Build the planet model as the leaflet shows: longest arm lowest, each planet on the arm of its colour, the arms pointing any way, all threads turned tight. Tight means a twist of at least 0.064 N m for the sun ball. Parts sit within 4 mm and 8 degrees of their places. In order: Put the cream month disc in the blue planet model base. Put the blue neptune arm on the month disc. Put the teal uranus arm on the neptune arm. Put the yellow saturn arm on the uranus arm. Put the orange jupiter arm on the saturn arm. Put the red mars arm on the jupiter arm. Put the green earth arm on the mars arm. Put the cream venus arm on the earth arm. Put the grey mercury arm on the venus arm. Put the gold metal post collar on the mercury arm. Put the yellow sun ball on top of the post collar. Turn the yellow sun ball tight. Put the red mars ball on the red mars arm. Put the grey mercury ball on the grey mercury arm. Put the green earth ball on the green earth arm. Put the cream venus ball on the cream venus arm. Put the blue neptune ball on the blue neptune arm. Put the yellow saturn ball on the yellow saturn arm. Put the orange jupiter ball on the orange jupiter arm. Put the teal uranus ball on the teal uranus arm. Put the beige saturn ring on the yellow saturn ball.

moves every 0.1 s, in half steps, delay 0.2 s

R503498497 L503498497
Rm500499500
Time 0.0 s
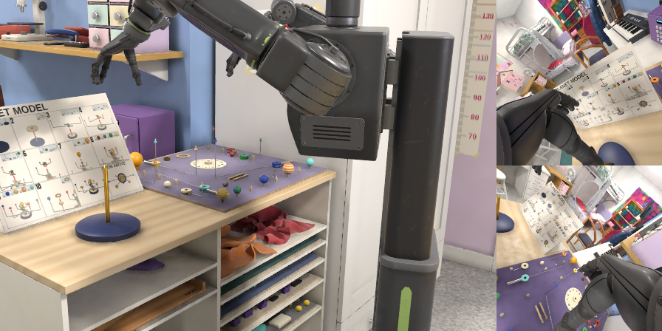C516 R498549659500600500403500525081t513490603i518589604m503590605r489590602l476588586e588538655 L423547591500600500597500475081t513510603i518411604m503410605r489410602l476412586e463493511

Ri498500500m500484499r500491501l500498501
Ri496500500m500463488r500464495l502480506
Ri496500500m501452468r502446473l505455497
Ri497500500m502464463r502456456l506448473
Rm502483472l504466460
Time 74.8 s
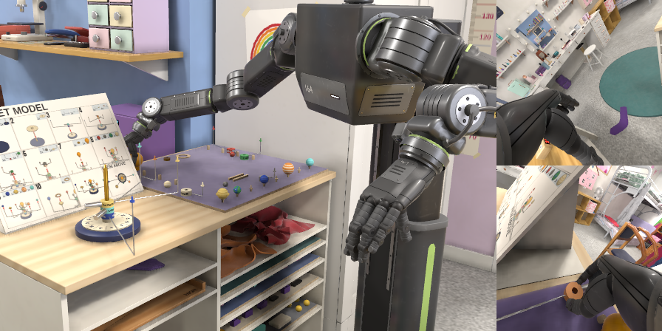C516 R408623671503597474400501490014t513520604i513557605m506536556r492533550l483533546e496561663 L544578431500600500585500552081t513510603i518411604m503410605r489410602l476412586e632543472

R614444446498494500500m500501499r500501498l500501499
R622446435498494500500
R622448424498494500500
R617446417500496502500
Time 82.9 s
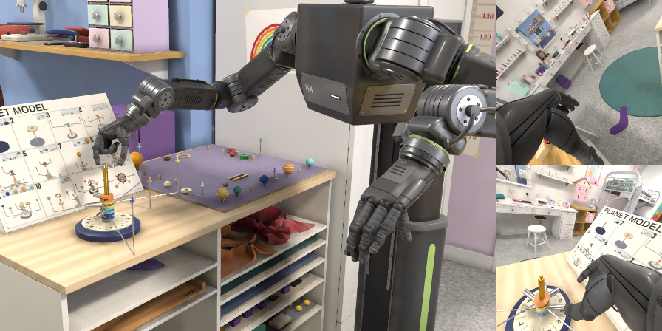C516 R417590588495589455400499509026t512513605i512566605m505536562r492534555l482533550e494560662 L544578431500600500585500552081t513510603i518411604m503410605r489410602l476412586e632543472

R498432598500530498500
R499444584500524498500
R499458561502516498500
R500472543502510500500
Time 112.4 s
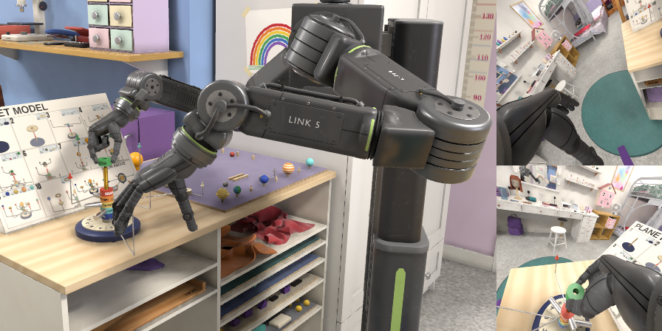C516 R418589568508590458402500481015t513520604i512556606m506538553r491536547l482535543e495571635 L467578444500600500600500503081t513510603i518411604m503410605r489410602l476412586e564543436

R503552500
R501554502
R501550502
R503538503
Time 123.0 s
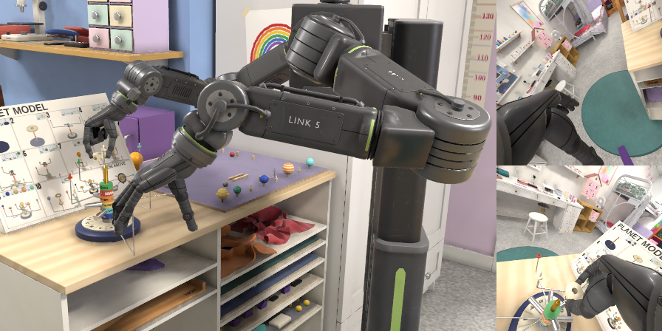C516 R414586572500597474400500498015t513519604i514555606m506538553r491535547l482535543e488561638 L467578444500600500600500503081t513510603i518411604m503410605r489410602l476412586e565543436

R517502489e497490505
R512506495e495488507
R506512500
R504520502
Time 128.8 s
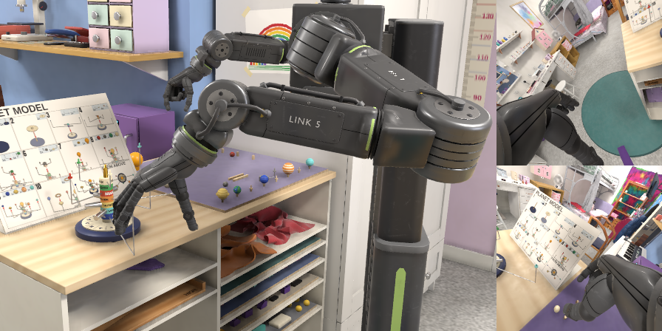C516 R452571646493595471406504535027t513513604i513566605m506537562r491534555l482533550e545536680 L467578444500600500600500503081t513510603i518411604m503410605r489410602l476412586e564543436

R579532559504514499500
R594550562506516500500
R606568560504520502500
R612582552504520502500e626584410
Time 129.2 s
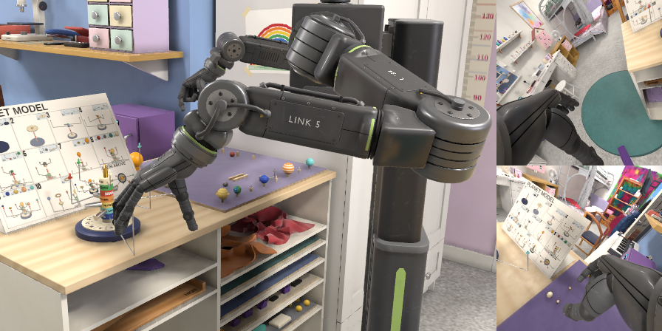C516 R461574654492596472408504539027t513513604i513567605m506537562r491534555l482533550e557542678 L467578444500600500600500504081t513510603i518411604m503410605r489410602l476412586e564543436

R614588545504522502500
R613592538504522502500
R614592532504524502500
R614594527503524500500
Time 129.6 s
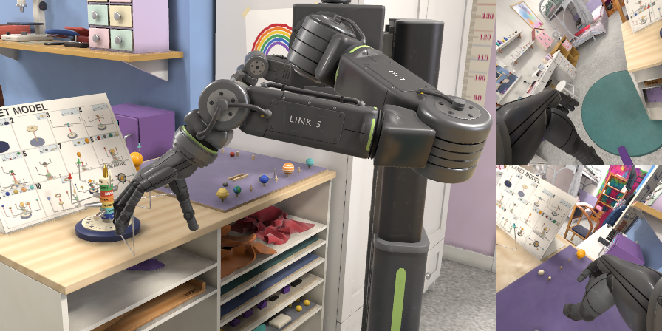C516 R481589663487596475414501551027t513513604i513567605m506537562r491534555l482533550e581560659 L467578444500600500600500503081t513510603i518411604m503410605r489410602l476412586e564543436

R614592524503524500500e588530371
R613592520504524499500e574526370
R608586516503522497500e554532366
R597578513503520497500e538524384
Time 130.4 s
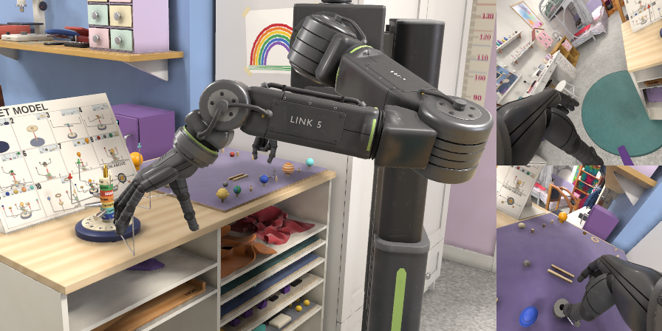C516 R512614669482597481427500569027t513513604i513567605m506537562r491534555l482533550e601567626 L468578444500600500600500503081t513510603i518411604m503410605r489410602l476412586e564543436

R507508502
hold
hold
hold
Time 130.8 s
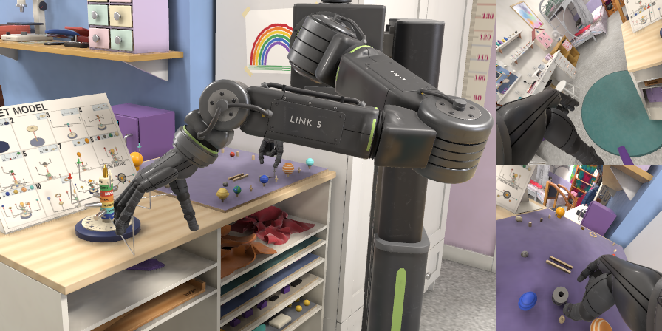C516 R516617670481596482428499570027t513513604i513567605m506537562r491534555l482533550e602568620 L468578444500600500600500504081t513510603i518411604m503410605r489410602l476412586e564543436

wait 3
R497500500
hold
hold
R497502500
hold
hold
R497506500500498500500
R493512498500494500500
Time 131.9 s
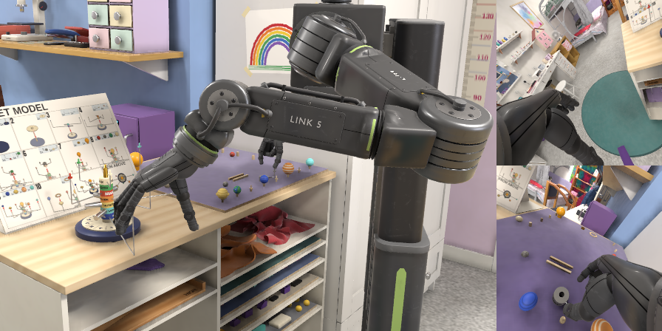C516 R516617669481597482428499570027t513513604i513567605m506537562r491534555l482533550e602568620 L468578444500600500600500503081t513510603i518411604m503410605r489410602l476412586e564543436

R488524495500486500500
R485534492500482500500
R485538492499482498500
R488536492500484500500t500503500i500498500
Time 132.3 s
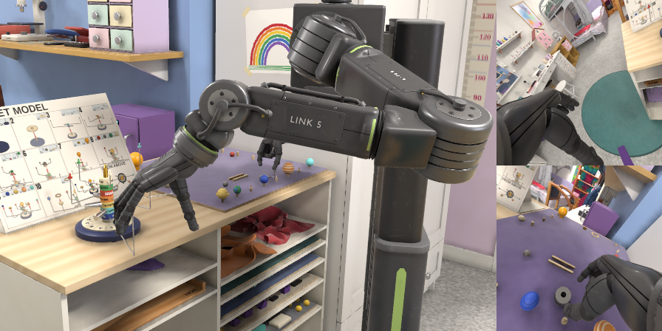C516 R515619669482597481426499568027t513513604i513567605m506537562r491534555l482533550e602568621 L468578444500600500600500503081t513510603i518411604m503410605r489410602l476412586e564543436

R492530494t500505500i500495500
R495524497
R496516498t500504500i500496500
Rt500504500i500496500
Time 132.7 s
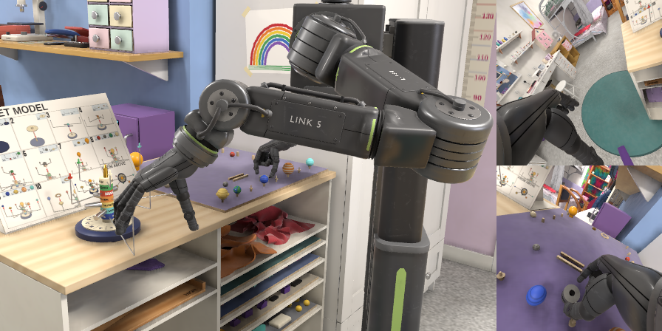C516 R513624668484597480420499561024t513514604i513565605m506537562r491534555l482533550e601568625 L468578444500600500600500503081t513510603i518411604m503410605r489410602l476412586e564543436

Ri500496500
R500500500t500504500i500496500
Rt500499500i500496500
Rt500505499m500500499
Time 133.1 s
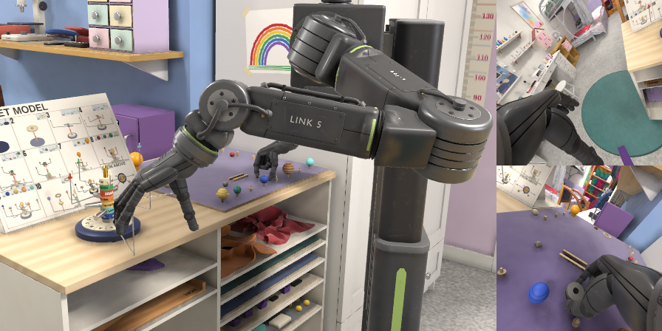C516 R512626667484597480420499560017t513519605i513560605m506537562r491534555l482533550e600569625 L468578444500600500600500503081t513510603i518411604m503410605r489410602l476412586e564543436

Rt500511497i501490497m500500497r500500498l500500498
Rt501518495i502486496
Rt501516496m500500497r500500498
Rt502516496i502485496m500500497r500500498l501500498
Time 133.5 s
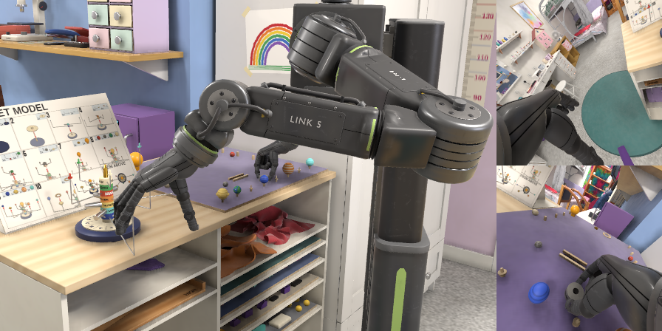C516 R512626667484597480420499560015t513520604i513558605m506537561r491534555l482533550e600569625 L468578444500600500600500503081t513510603i518411604m503410605r489410602l476412586e564543436

R498494501r500500498
R497482500499498498500m500500497r500500498l501500498
R484464490499492498500r500500498l500500498
R462448474500484500500
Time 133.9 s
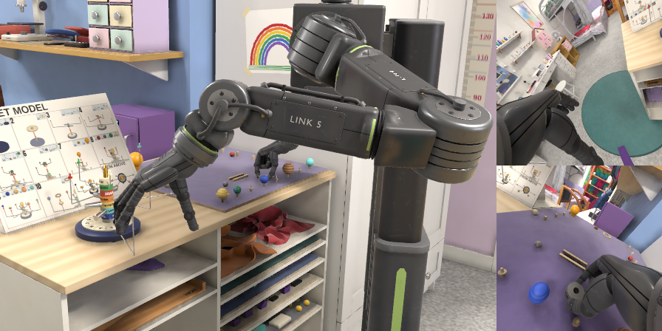C516 R512626667484597480420499560014t513521604i513558605m506537558r492534552l483533547e600569625 L468578444500600500600500503081t513510603i518411604m503410605r489410602l476412586e564543436

R436442455500476500500m500500498r500500498l500500498
R413444437500472500500
R400450425500468500500m500500498r500501498l500501498
R392454418500468500500
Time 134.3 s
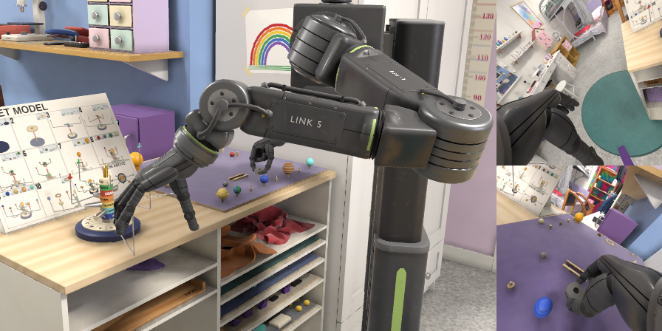C516 R508619664486597478416500554014t513521604i513558605m506537555r492534550l482533545e599568628 L468578444500600500600500503081t513510603i518411604m503410605r489410602l476412586e564543436

R390458412500466500500
R389460408500466500500
R390462407500466500500m500501499r500501499l500501499
R392462406498466501500
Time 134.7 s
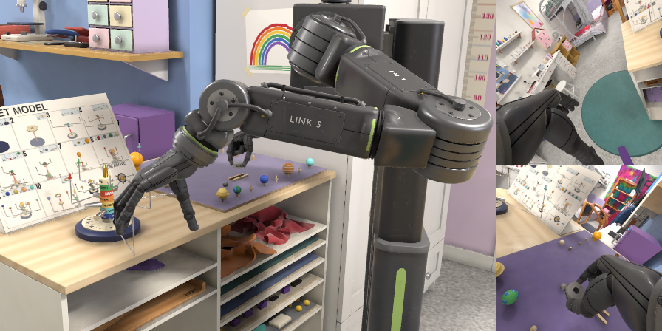C516 R491612651490597477408500539014t513521604i513558605m506537553r492535548l482534543e589573637 L468578444500600500600500503081t513510603i518411604m503410605r489410602l476412586e564543436

R390464404498468501500e373526554
R390466404498468501500e364512559
R390470404498468501500e356496561
R392472403498468501500e351488552
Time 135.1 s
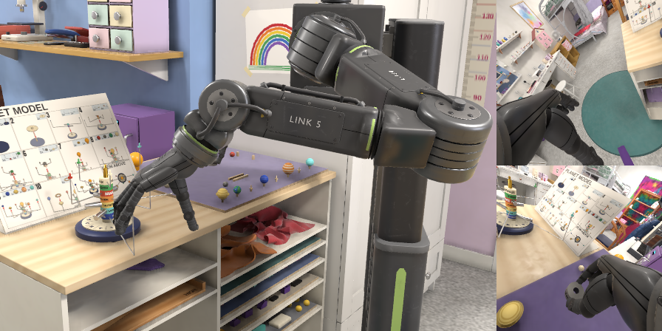C516 R473606635495597475402500521014t513521604i513558605m506538553r492536547l482535542e571579646 L467578444500600500600500503081t513510603i518411604m503410605r489410602l476412586e564543436

R392472403498468501500e349486535
R392472403498470501500e348484518
R395470400497470503500e349480501
R398468398497470503500e353476487
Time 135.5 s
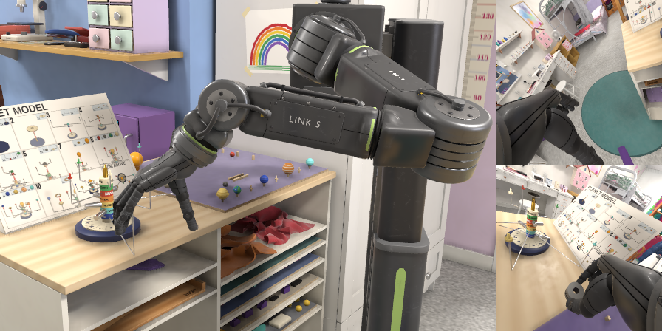C516 R455601620499597475400500503014t513521604i513558605m506538553r492536547l482535542e547579654 L467578444500600500600500503081t513510603i518411604m503410605r489410602l476412586e564543436

R401464395498470501500e356470478
R406460391498472501500e358464468
R410458387498472501500e363458458
R418456384500474503500e371450452
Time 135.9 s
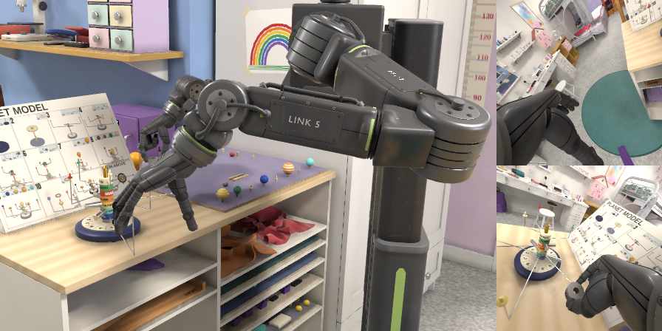C516 R438597603504597474401500486014t513521604i513558605m506538553r492536547l482535542e523575653 L467578444500600500600500503081t513510603i518411604m503410605r489410602l476412586e564543436

R426456390500476503500e384454443
R436460399500480503500e405464436
R450468419500486500500e427474438
R465478440498490501500
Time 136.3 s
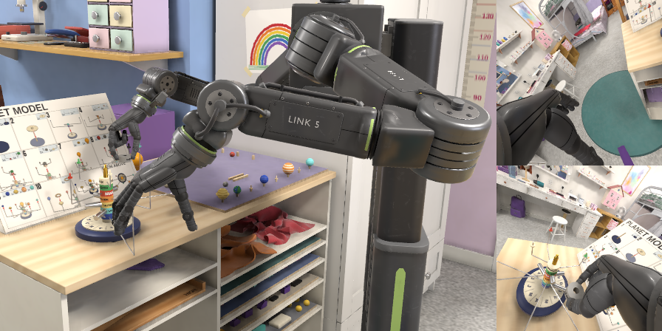C516 R424590585508597476404500472014t513521604i513558605m506538553r492536547l482535542e501568646 L467578444500600500600500503081t513510603i518411604m503410605r489410602l476412586e564543436

R481486461
R492492481
hold
hold
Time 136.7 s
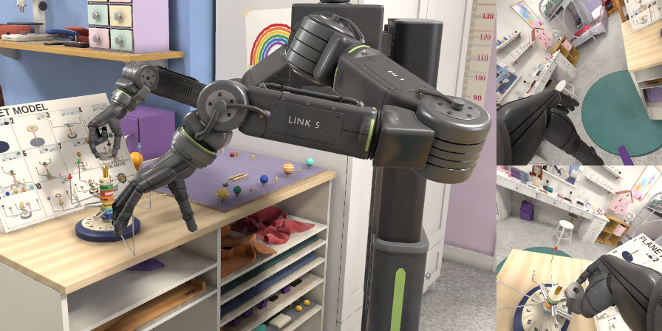C516 R417586574509597476406500465014t513521604i513558605m506538553r492536547l482535542e491565638 L467578444500600500600500504081t513510603i518411604m503410605r489410602l476412586e565543436

hold
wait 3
R505498503
hold
hold
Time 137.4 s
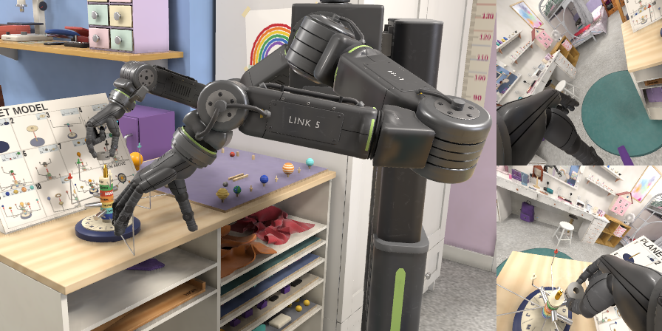C516 R416586573509597476406500465014t513521604i513558605m506538553r492536547l482535542e491565637 L467578444500600500600500504081t513510603i518411604m503410605r489410602l476412586e565543436

hold
R501498502
hold
R503498500
R506500492
R510502481501500502500
R512502474
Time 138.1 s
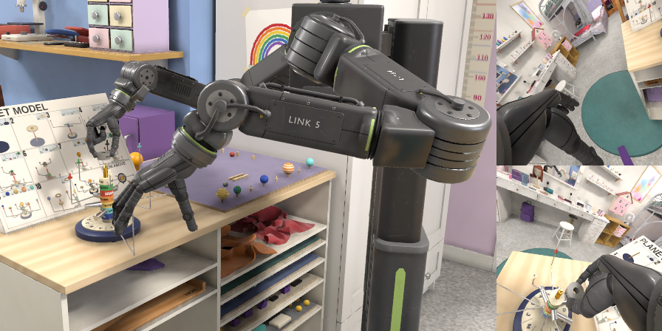C516 R417586573509597476406500465014t513521604i513558605m506538553r492536547l482535542e491565637 L467578444500600500600500503081t513510603i518411604m503410605r489410602l476412586e565543436

R512502474503500503500
R509504482
R505506491
R503512497
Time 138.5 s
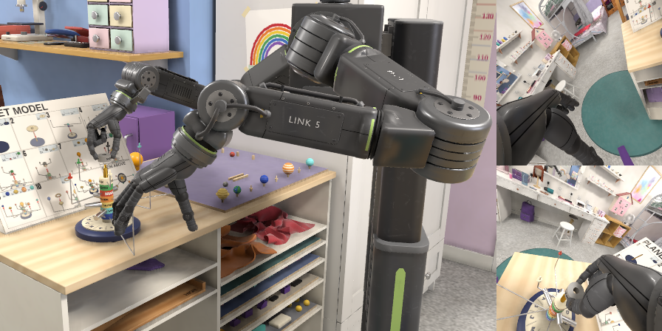C516 R418586570508597477406499465014t513521604i513558605m506538553r492536547l482535542e491566636 L467578444500600500600500503081t513510603i518411604m503410605r489410602l476412586e565543436

R503518500
R504522502
R503524503
R503526503
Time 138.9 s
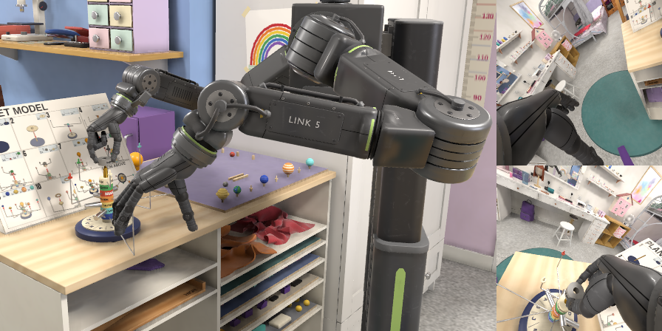C516 R418588568507597477406499465014t513521604i513558605m506538553r492536547l482535542e491567635 L467578444500600500600500503081t513510603i518411604m503410605r489410602l476412586e565543436

R501526502
R501524502
R501520502
R501514502
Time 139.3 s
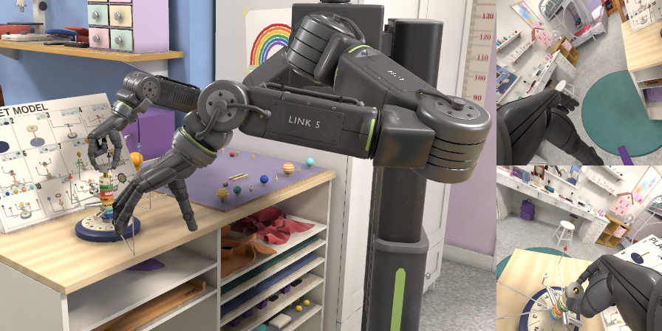C516 R418592568507597477406499465014t513521604i513557605m506538553r492536547l482535542e492568635 L467578444500600500600500503081t513510603i518411604m503410605r489410602l476412586e565543436

hold
hold
hold
hold
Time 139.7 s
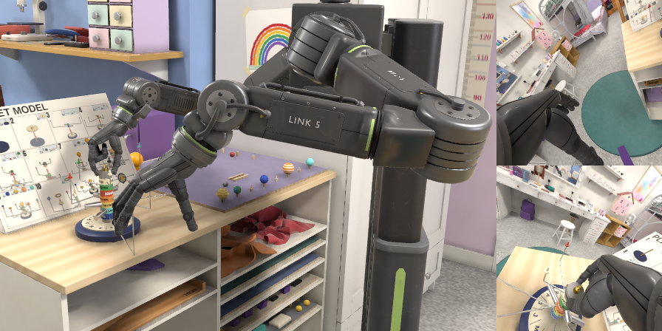C516 R418595568507597477406499465014t513521604i513557605m506538553r492536547l482535542e493569634 L467578444500600500600500503081t513510603i518411604m503410605r489410602l476412586e564543436

Rt501508498i501492498
Rt500501500i500500501
Rt500499500i500501500
Rt500499500i500502500
Rt500499500
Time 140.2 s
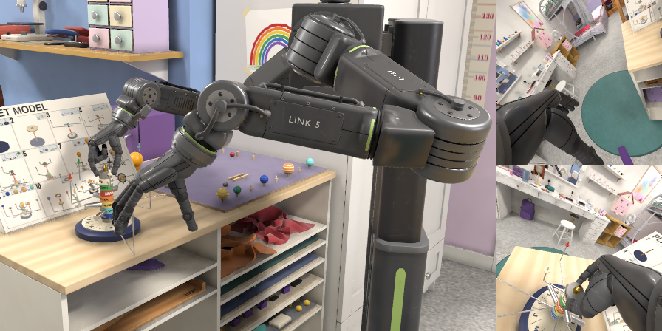C516 R418595568507597477406499465016t513520604i513558606m506538553r492536547l482535542e493569634 L467578444500600500600500503081t513510603i518411604m503410605r489410602l476412586e564543436

Rt500499500i500501500
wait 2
R503492503500502500500t500495500i500504500m500500501r500500501l500499501
R504478507497506500500i500505500m500499505r500499504l500499503
R502462521497512500500r500499503l501498504
R502448546497524500500m500500505r500499506l501499505e503484531
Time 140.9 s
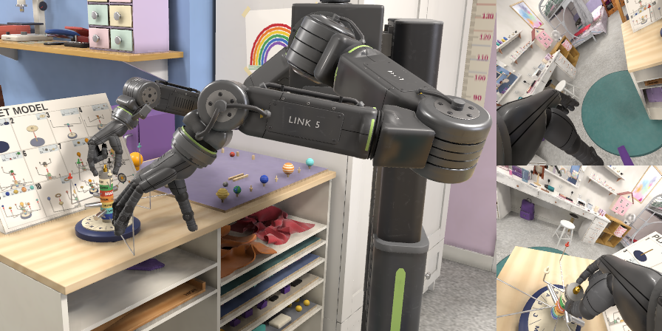C516 R418594568507597477406499466023t513515604i513563605m506538554r492535549l482534543e493569634 L467578444500600500600500503081t513510603i518411604m503410605r489410602l476412586e565543436

R501444575494534500500i500501500m500500505r500499504l500499502e509470558
R501448601494540500500r500499504l500500501e519464573
R503456618494544500500m500499503r500500502l500500501e529456588
R504464630494546500500e540460584
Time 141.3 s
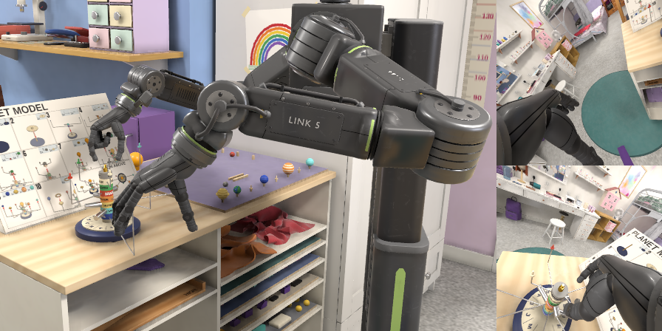C516 R418587576504597474402498479026t513513604i513565605m506537560r492534554l482533547e494567639 L467578444500600500600500503081t513510603i518411604m503410605r489410602l476412586e565543436

R508472634494548500500e549470579
R512482636494548500500l500500501
R517490638494548500500l500500502
R519496638496548501500
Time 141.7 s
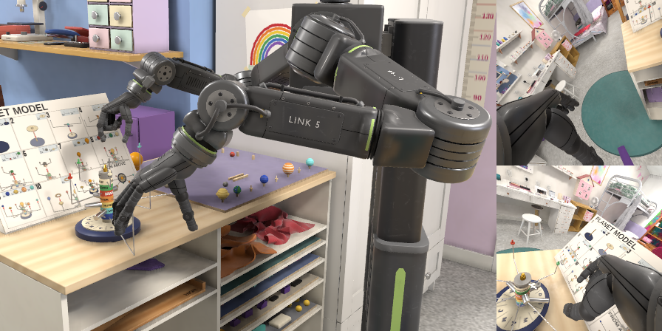C516 R418582596497596471400498505025t513513604i513565605m506536562r492534555l482533548e500561652 L467578444500600500600500503081t513510603i518411604m503410605r489410602l476412586e565543436

R522502638496548501500
R527508637496548501500
R528514636496548501500
R529516637497548500500
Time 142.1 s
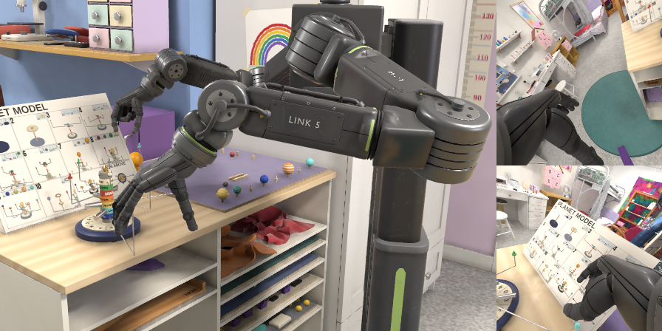C516 R421581619488595470405498532025t513513604i513565605m506536562r492534555l482533550e510559662 L467578444500600500600500503081t513510603i518411604m503410605r489410602l476412586e564543436

R529520637498548501500t500505500i500495500e563474538
R529520637498548501500e561470535
R527522637498548501500t500502500i500498500
R527524637497548503500t500502500i500498500
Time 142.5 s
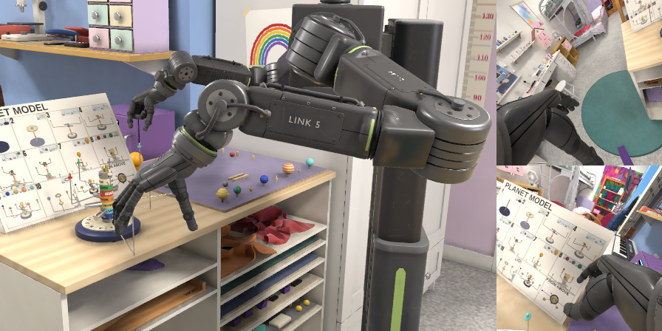C516 R425584641480594472417499556022t513515604i513563605m506536562r492534555l482533550e522556669 L467578444500600500600500503081t513510603i518411604m503410605r489410602l476412586e564543436

R525528636497548503500t500508499i501492499m500500499r500500499l500500499
R524530634497548503500t500502500i500497500m499500500r499500500l501500500
R521534631498548501500i500501500
R519538625500550503500t500497500r500500501
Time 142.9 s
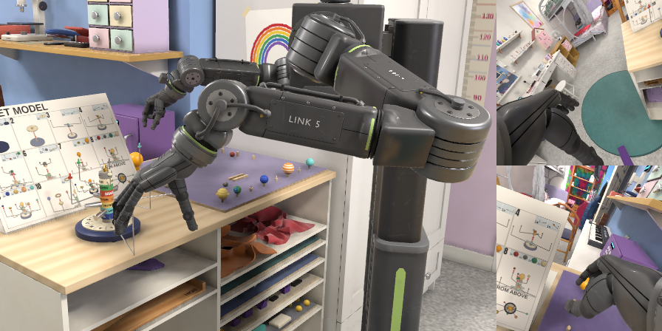C516 R429588664472593476435500576014t513520604i513557605m506536561r492534555l482533550e530552674 L467578444500600500600500503081t513510603i518411604m503410605r489410602l476412586e564542436

R518546621500550503500
R518552615498550504500m500500501e498514494
R517558611498548504500
R518562608500548506500
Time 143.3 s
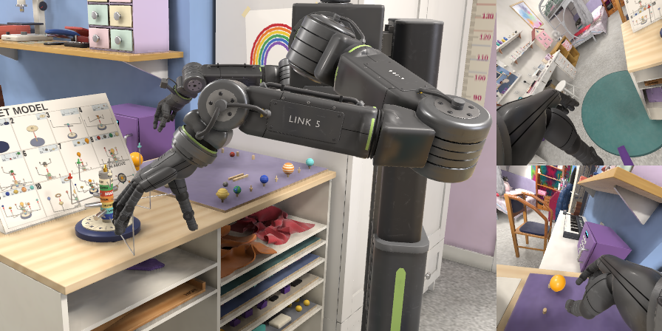C516 R432596687464592484461500592017t513518604i513560605m505536562r492534556l483533550e533552674 L467578444500600500600500503081t513510603i518411604m503410605r489410602l476412586e564543436

R516568606501548504500
R515574605501548504500
R514576598501544504500
R512570586501538504500
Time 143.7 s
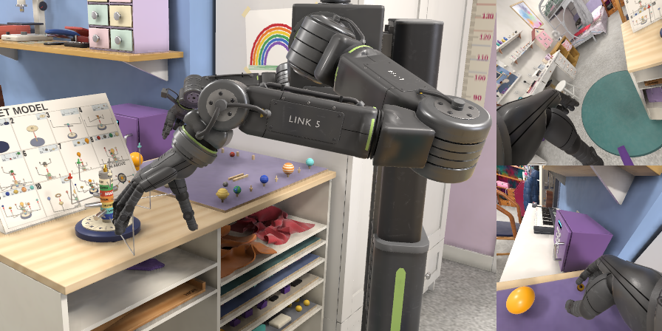C516 R434605703459591493483500599018t513518604i513560605m505536563r492534556l483533550e532555672 L467578444500600500600500503081t513510603i518411604m503410605r489410602l476412586e564543436

R511558569503530503500
R509542548503520503500
R505526527501512502500
R503514513
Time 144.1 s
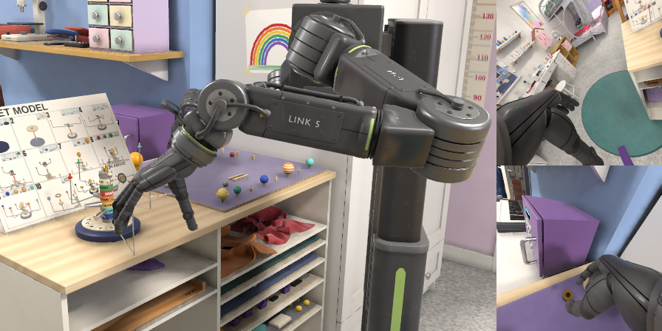C516 R436616717456590501504500600018t513518604i513560605m505536563r492534556l483533550e525561667 L467578444500600500600500503081t513510603i518411604m503410605r489410602l476412586e564543436

hold
hold
hold
hold
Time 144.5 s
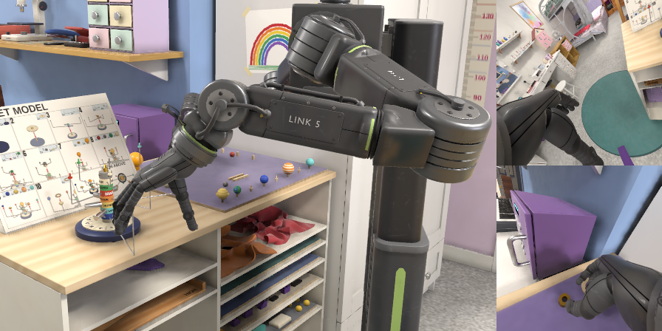C516 R436618720456590503507500600018t513518604i513560605m505536563r492534556l483533550e522562665 L467578444500600500600500503081t513510603i518411604m503410605r489410602l476412586e564543436

hold
hold
R502498499
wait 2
R502498499t500499501i500502501
Rt499493501i499509501
Rt500485502i499518501
Rt500478500i500521499
R502498499t501481499i501519497
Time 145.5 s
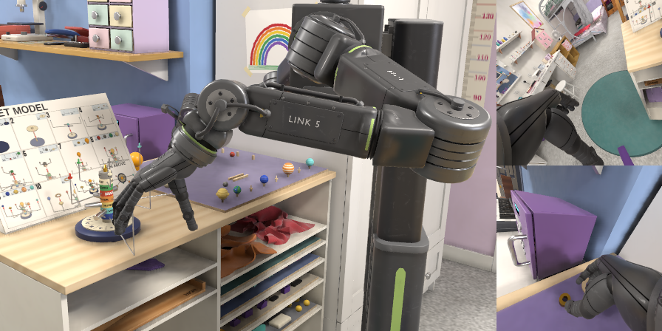C516 R436618720456590503507500600021t513516605i513563606m505536563r492534556l483533550e522562665 L467578444500600500600500503081t513510603i518411604m503410605r489410602l476412586e564543436

Rt500485497i501512497
hold
hold
hold
